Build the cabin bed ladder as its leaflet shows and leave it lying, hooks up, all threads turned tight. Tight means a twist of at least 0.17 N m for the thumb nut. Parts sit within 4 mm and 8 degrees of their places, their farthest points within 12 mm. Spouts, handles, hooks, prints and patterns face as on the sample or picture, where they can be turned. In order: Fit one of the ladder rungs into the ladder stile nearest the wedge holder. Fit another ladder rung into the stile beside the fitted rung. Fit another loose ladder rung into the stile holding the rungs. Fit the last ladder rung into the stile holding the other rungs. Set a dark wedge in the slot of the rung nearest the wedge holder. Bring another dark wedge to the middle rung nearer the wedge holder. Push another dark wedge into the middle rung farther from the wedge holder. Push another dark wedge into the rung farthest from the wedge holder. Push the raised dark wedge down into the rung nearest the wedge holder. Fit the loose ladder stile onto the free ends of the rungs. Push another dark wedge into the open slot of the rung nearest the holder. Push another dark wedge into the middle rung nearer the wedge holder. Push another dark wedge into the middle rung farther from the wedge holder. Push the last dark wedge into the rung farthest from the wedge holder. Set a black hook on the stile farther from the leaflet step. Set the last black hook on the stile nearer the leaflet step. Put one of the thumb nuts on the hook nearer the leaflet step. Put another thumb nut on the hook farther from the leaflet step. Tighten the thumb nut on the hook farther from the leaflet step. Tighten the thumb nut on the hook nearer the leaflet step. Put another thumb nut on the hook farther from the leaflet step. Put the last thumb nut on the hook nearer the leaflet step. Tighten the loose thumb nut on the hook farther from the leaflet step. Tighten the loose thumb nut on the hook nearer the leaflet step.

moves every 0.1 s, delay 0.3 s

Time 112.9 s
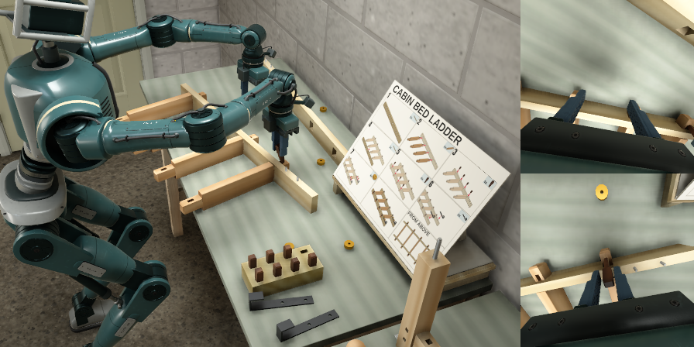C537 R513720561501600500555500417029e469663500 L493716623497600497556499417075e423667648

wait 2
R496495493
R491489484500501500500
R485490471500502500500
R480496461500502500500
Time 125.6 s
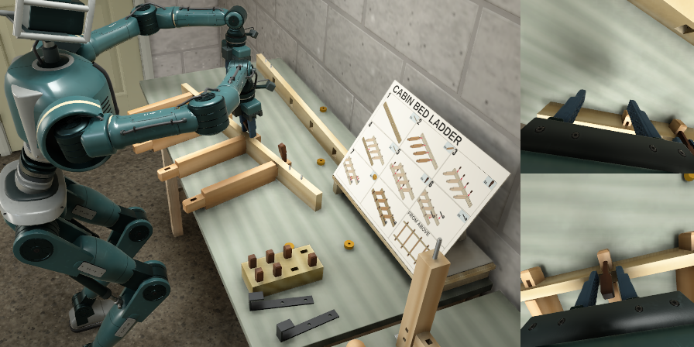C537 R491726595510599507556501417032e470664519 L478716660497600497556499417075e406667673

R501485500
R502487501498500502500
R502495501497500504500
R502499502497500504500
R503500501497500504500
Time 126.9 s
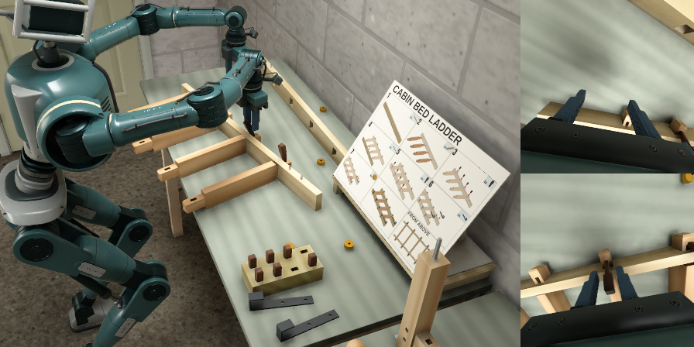C537 R493721596500600501556501417032e469663525 L478716660497600497556499417075e406667673

hold
hold
hold
hold
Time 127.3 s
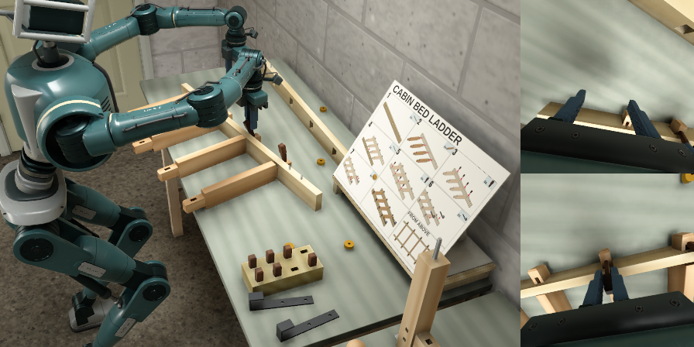C537 R493721596500600500556500417015e469663526 L478716660497600497556499417075e406667673

hold
R500506500
R500512500
R501517500
R500523499
R500528499
R500531499e501510500
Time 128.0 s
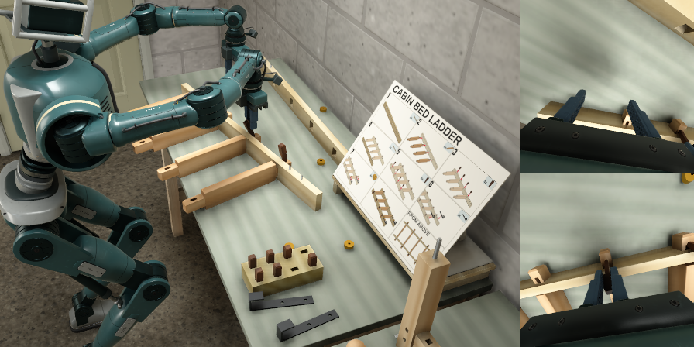C537 R493721597500600500556500417014e469663526 L478716660497600497556499417075e406667673

R500531499
hold
hold
hold
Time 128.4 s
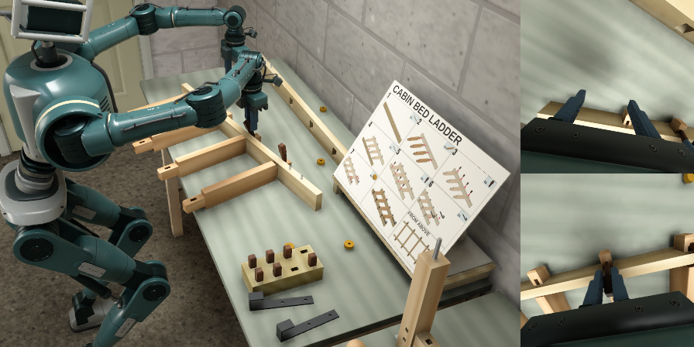C537 R493723597501600501556501417015e469664526 L478716660498600497556499417075e406667673

hold
hold
R499514498
R499504498
R499494498
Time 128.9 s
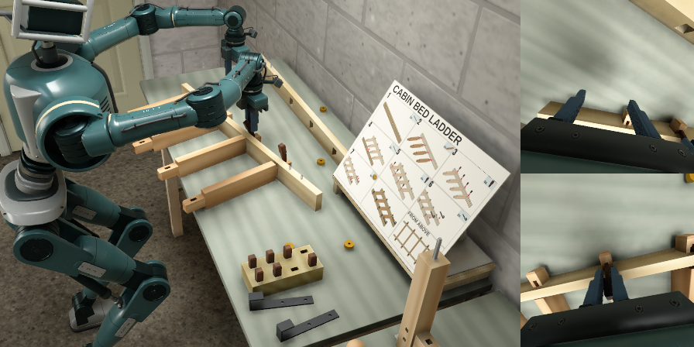C537 R493724597501600501556501417015e469664526 L478716660498600497556499417075e406667673

R499486498499500500518
R499486500
hold
R500500500
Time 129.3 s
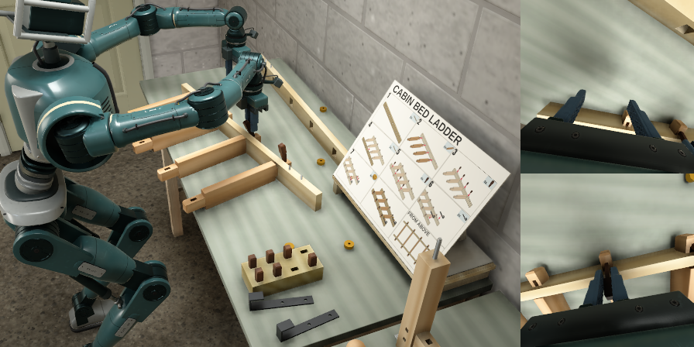C537 R493723597500600500556500417014e469664526 L478717661497600497556499417075e406667673

hold
hold
R499501500
hold
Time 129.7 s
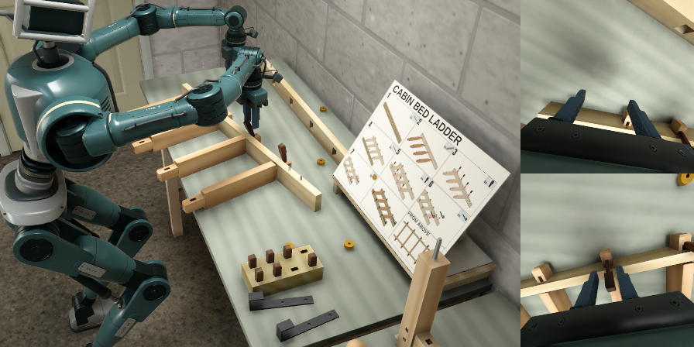C537 R493719596500600500556500417032e468662526 L478716660497600497556499417075e406667673

R501498495
R503492485500501500500
R506490471500502500500
R508494458500502500500e502493459
R510498450500502500500e501495455
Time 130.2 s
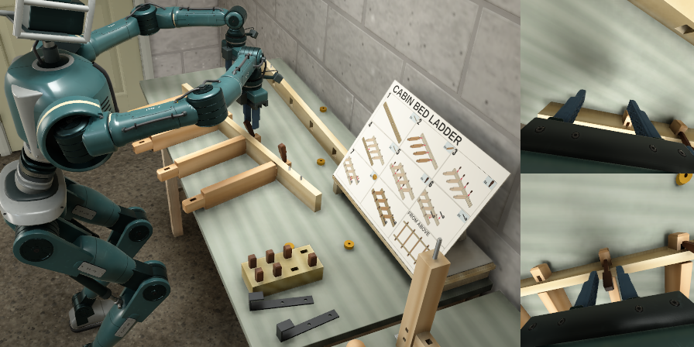C537 R493719595500600500556500417032e468662525 L478716661497600497556499417075e406667673

R509499447500503501500e498499452
R509499446500503501500e495500453
R510500447499503500500
R510500447499503500500
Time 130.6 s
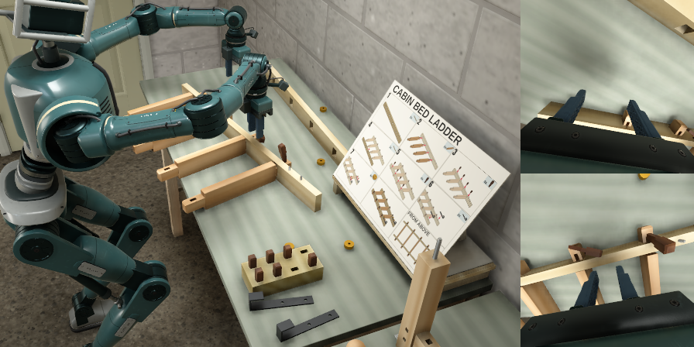C537 R497716576501600500553500415032e469660508 L478716660497600497556499417075e406667673

R510500448500503500500
R510499448500503500500
R509499448499503500500e485502466
R509499447499502500500e483502467
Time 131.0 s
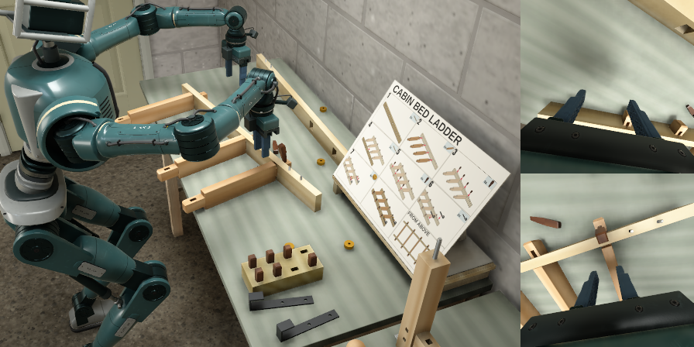C537 R502716549500600501548500412032e465661483 L478716660497600497556499417075e406667673

R510500447500502500500e482506468
R510500447500503500500e482507471
R509500447500503500500e483506475
R509500447499503500500e483505478
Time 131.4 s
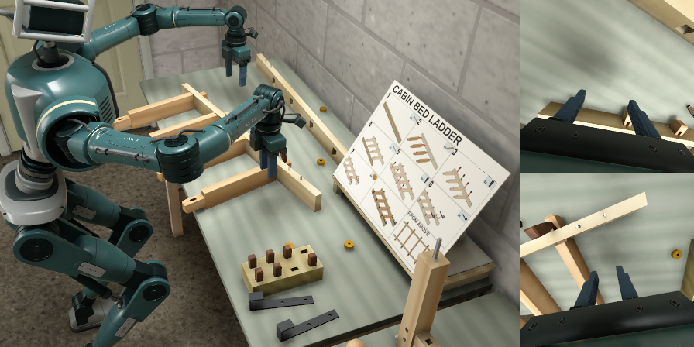C537 R505715528500600500545500411032e459662471 L478716661497600497556499417075e406667673

R510500448499503500500e485505482
R510499448500503500500e486506484
R509499447500503500500e487505486
R509500447500503500500e488504488
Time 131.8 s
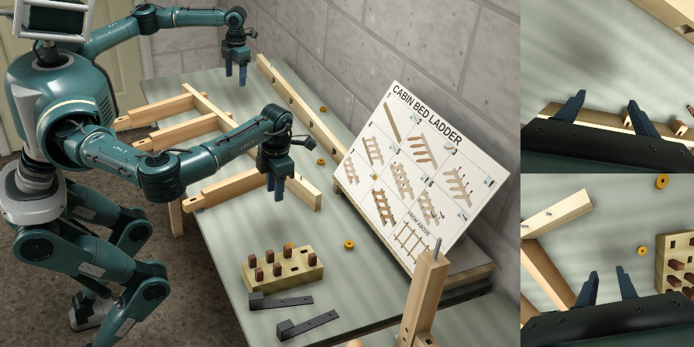C537 R510715505501600500541500409032e451665460 L478717660497600497556499417075e406667673

R510501448499503500500e492503492
R508504457499502500500
R505508470
R503508483500501500500
